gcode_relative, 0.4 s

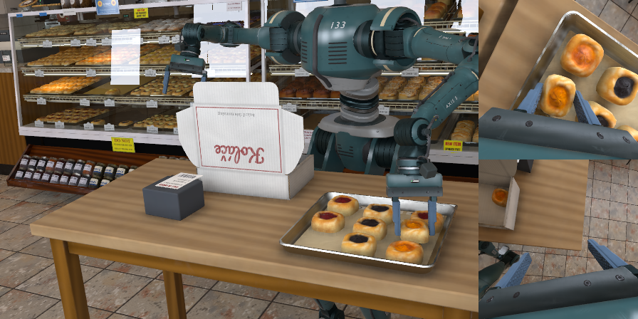R 375 -394 237, 42 10 -90, 62 -76 20, 110. L 479 528 35, 20 16 -97, 61 -79 0, 59. Base. Camera 1472 1105 559, -63 -72 -29, -73 68 -8

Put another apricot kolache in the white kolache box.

T2 G91 G1 X-19.3 Y-44.6 Z53.4 A0.0 B-0.1 C-1.9 S57.3
